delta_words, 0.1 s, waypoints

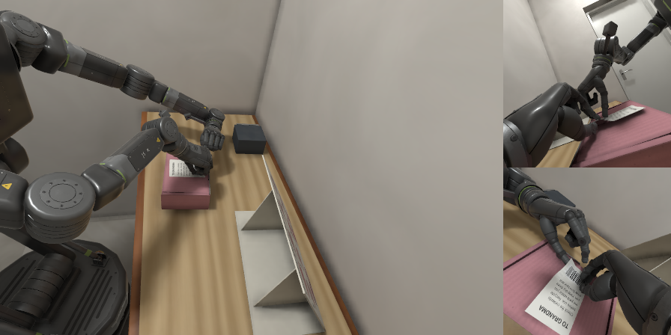R -62 620 663, 1 99 13, 95 -5 32, 6, tips 15 36 125, 24 57 125, 6 57 125, -10 40 66, -21 39 60. L -53 601 715, -9 52 -85, -17 83 53, 19, tips 15 -22 124, 15 -69 126, 7 -43 73, -10 -40 66, -21 -39 60. Base. Camera 716, 12 65 75, 98 -19 0

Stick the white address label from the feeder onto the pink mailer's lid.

R down 3 tipnear 1 tipright 1 open 1t500500500i499500500m500500499r500500500l500500500 L right 1 up 1 tipaway 0 open 1t500499500i500500500m500500500r500500500l500500500 B500500499
